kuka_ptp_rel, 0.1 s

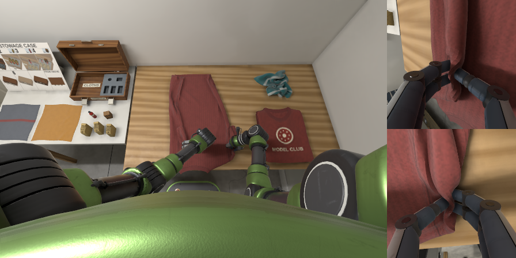R joints 16 -6 74 37 -82 64, 373 -240 19, 1 -2 -100, 0 -100 2, 0, tips 0 -11 145, 12 6 147, -12 6 147. L joints -46 8 58 -7 -67 135, 375 48 39, 9 70 -71, 0 -71 -70, 0, tips 0 12 144, 12 -6 148, -12 -5 147. Torso joints 840. Base. Head 0 68. Camera 89 -1 1021, 37 0 -93, 0 -100 0

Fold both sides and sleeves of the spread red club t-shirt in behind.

R: GRIP(0.0)
L: PTP_REL {A1 -0.10, A2 0.23, A3 -0.34, A4 0.00, A5 0.10, A6 0.11}
